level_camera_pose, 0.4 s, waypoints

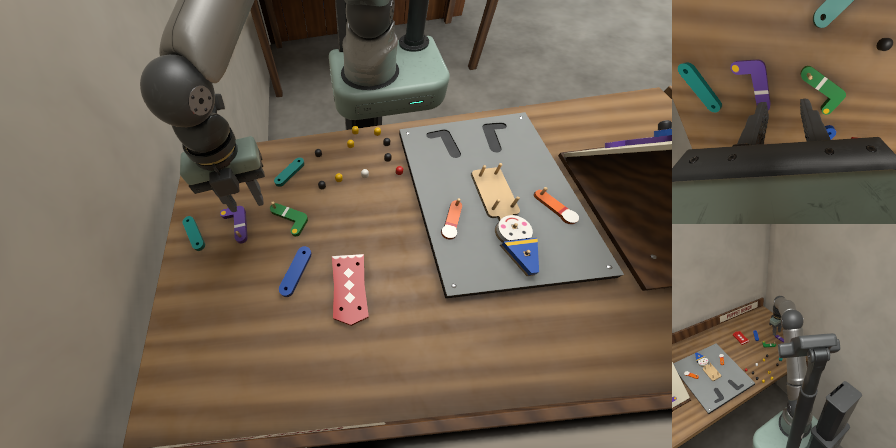R -202 438 314, 0 100 0, 97 0 23, 38. Camera 517, -8 86 51, 100 9 0
R449609329500600500597500523038

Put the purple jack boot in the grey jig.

R440614329500600500598500521038
